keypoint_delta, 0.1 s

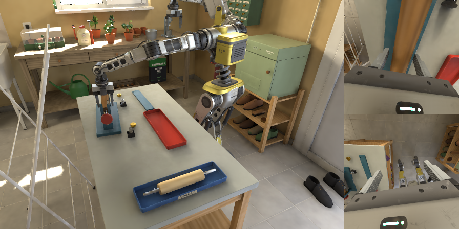R 14 308 1773, 0 100 0, 77 0 64, 110. L -378 614 1148, 0 100 1, 96 0 27, 64. Base. Camera 720, 0 51 86, 100 0 0

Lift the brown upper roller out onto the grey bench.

R500500500 L500500500461500489538500511
